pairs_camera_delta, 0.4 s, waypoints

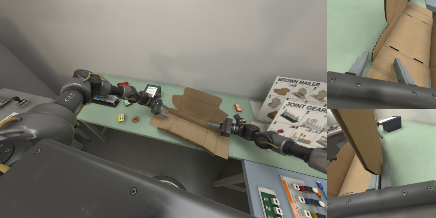R 291 91 693, -86 -17 48, 46 -67 58, 3. L 31 25 787, 81 46 37, -16 77 -62, 60. Base. Camera 661, 0 -63 -78

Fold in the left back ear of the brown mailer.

R: position x=+0 y=+4 z=+5 rotation rx=-0.1 ry=+0.1 rz=-0.1 grip=-3 | L: position x=-3 y=+40 z=-26 rotation rx=-0.5 ry=+8.7 rz=+10.7
